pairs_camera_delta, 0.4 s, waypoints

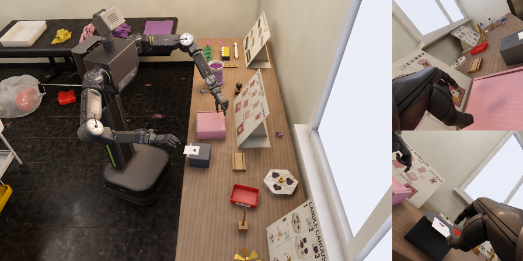R -106 77 1642, 74 54 39, 65 -46 -60, 15, tips 13 20 104, 13 58 105, 5 37 63, -8 34 56, -18 33 50. L 151 -106 1806, 11 91 41, -52 -30 80, 37, tips 13 -5 104, 13 -73 105, 5 -37 62, -8 -33 55, -18 -33 50. Base. Camera 1316, -4 -71 -70

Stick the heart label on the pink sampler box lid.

R: position x=+22 y=+19 z=+15 rotation rx=-1.9 ry=+7.7 rz=-7.5 thumb thumb_x=+0 thumb_y=+0 thumb_z=+0 index index_x=+0 index_y=+0 index_z=+0 middle middle_x=+0 middle_y=+0 middle_z=+0 ring ring_x=+0 ring_y=+0 ring_z=+0 little little_x=+0 little_y=+0 little_z=+0 | L: position x=+0 y=+0 z=+0 grip=-1 thumb thumb_x=+0 thumb_y=+0 thumb_z=+0 index index_x=+0 index_y=-1 index_z=+0 middle middle_x=+0 middle_y=+0 middle_z=+0 ring ring_x=+0 ring_y=+0 ring_z=+0 little little_x=+0 little_y=+0 little_z=+0 | base forward=+0 left=+0 turn_left=+0.0
